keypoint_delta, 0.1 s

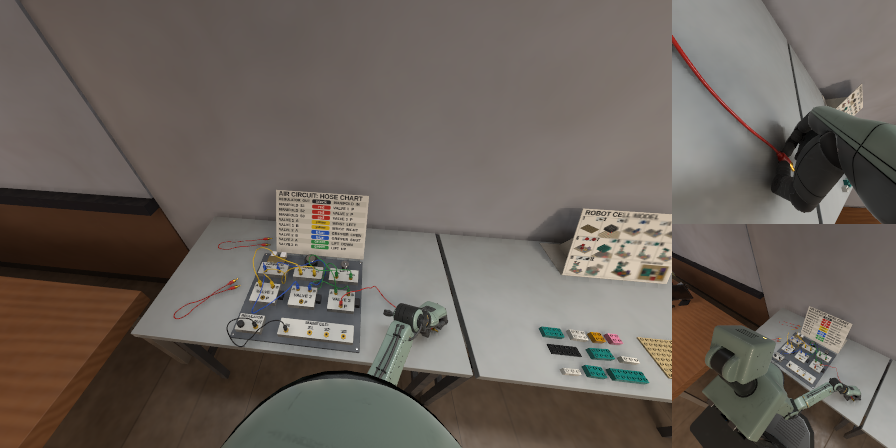R 359 889 356, 34 91 -23, 66 -6 75, 1, tips 23 41 127, 25 69 129, 8 53 88, -13 49 79. Base. Head 3 44. Camera 889, 0 70 72, 100 0 0

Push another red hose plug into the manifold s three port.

R499493500503499502497500496t502517492i503485492m500500496r500500496 B500500500
